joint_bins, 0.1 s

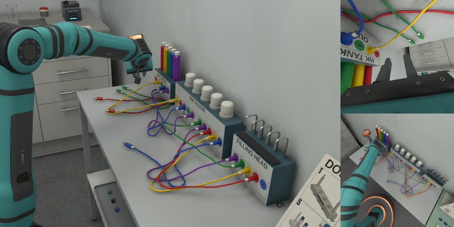R joints -39 7 104 44 39 -73, 600 562 117, 17 70 -70, -99 13 -10, 32. Camera 240 -906 710, 29 84 -46, 95 -32 2

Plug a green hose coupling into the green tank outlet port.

127 132 124 132 137 115 73
